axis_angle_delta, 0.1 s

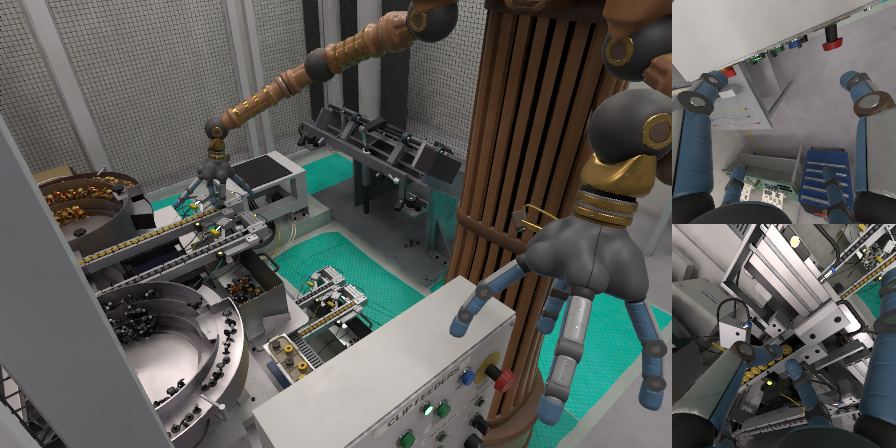R 538 -834 362, 23 -2 -97, 9 100 0, 13, tips 0 -16 179, 146 0 157, 0 16 179, -146 0 157. L 672 413 762, 39 10 -92, -85 -35 -40, 195, tips 0 110 179, 110 0 179, 0 -110 179, -110 0 179. Base. Camera 1075 503 1220, -52 -62 -58, -75 66 -5

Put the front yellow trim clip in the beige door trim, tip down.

right position: 0.0 0.0 -1.1; rotation: -0.58 -0.64 0.50 0.1; gripper: 1.3; thumb: 0.0 -0.1 0.0; index: 0.0 0.0 0.0; middle: 0.0 0.1 0.0; ring: 0.0 0.0 0.0
left position: 0.0 0.0 0.0; rotation: -0.22 0.98 -0.04 0.1; index: 0.0 0.0 0.0
base: 0.0 0.0 0.0
